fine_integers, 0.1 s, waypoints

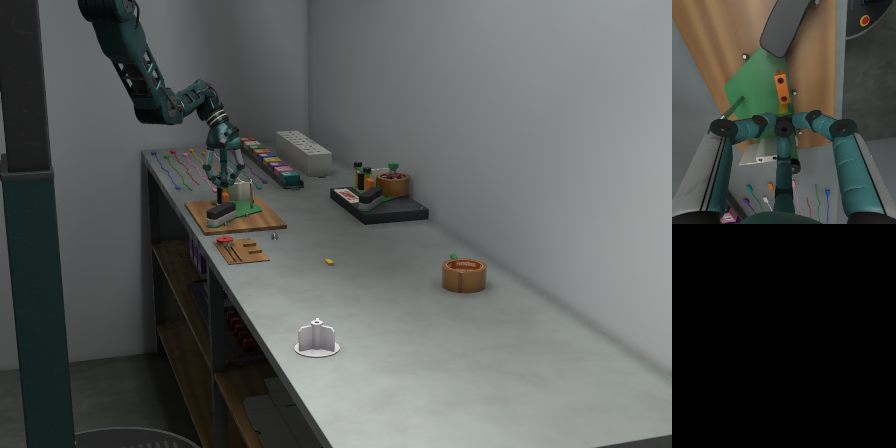R 395 349 898, -1 0 -100, -76 65 0, 25, tips 0 -20 152, 18 10 151, -19 11 151. Base. Camera -116 -2298 1526, 29 92 -27, 95 -30 0
39484,34935,89818,13068,-28513,-43,2480,0,-1976,15214,1774,1024,15138,-1893,1093,15146,0,0,0

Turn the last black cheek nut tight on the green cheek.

39566,34977,89753,23462,-20850,-63,2675,0,-2129,15215,1878,1027,15233,-1895,1094,15240,41,-1,-3
